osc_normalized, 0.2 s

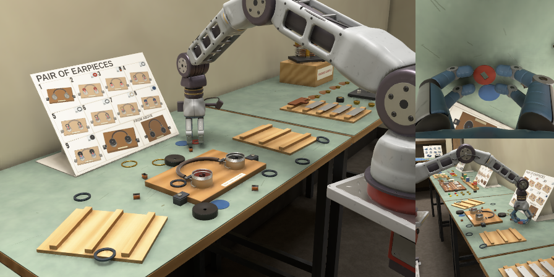R 348 -717 822, 0 0 -100, 51 86 0, 35, tips 18 -26 130, 18 25 130, -18 25 130, -18 -25 130. Camera 1047 502 1336, -49 -80 -34, -85 53 -2

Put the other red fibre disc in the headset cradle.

[0.000, 0.002, -0.022, 0.000, 0.000, 0.000, 0.45, 0.000, 0.000, 0.000, 0.000, 0.000, 0.000, 0.000, 0.000, 0.000, 0.000, 0.000, 0.000]
